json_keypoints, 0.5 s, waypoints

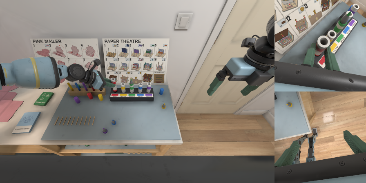R 390 -313 1096, 1 0 -100, 0 -100 0, 110. L 595 146 921, 35 -63 -69, -87 -50 1, 23. Base. Head 0 50. Camera 140 0 1394, 64 0 -77, 0 -100 0
{"right": {"points": [388.8, -313.5, 1216.1, 389.6, -247.9, 1096.4, 389.6, -377.9, 1095.8]}, "left": {"points": [552.1, 221.6, 1004.6, 576.1, 135.7, 921.6, 613.2, 157.0, 921.2]}, "base": [0.0, 0.0, 0.000], "head": [0.000, 0.875]}

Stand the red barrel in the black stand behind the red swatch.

{"right": {"points": [388.8, -313.8, 1216.0, 389.6, -248.2, 1096.3, 389.6, -378.2, 1095.7]}, "left": {"points": [551.4, 220.7, 989.1, 585.2, 140.4, 906.0, 602.5, 150.4, 905.8]}, "base": [-0.1, 0.0, 0.000]}
